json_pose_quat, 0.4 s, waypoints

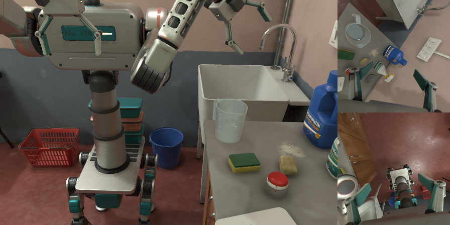R 416 40 396, 0 0 -100, 0 -100 0, 144. L 272 608 421, -16 68 -72, -38 63 68, 129. Camera 1204 361 661, -86 -3 -50, -4 100 0
{"right": {"position": [0.416, 0.040, 0.396], "rotation": [0.001, -1.000, 0.001, 0.000], "gripper": 0.144}, "left": {"position": [0.272, 0.608, 0.421], "rotation": [0.003, 0.209, -0.903, -0.376], "gripper": 0.129}}

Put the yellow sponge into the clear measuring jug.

{"right": {"position": [0.417, 0.040, 0.395]}, "left": {"position": [0.292, 0.658, 0.405], "rotation": [-0.014, 0.227, -0.860, -0.458], "gripper": 0.092}}
